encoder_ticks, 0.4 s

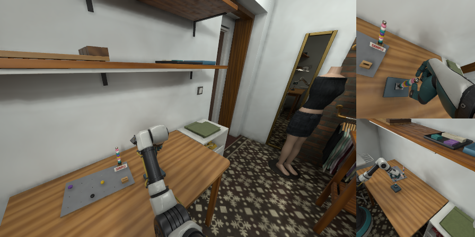R joints 51 -7 82 -12 -93 8, 646 -196 162, -1 0 -100, 99 -16 -1, 10, tips 17 29 106, 18 64 108, 7 44 74, -10 41 65, -22 39 59. Torso joints 313. Base. Camera 106 -46 628, 80 -44 -40, -47 -88 3
2632,1969,2978,1910,987,2139,10,17,29,106,18,64,108,7,44,74,-10,41,65,-22,39,59,313,0,0,2048

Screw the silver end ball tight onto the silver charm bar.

2649,2049,2984,2176,956,1887,10,17,29,106,17,64,108,7,44,74,-10,40,66,-21,39,59,313,0,0,2048
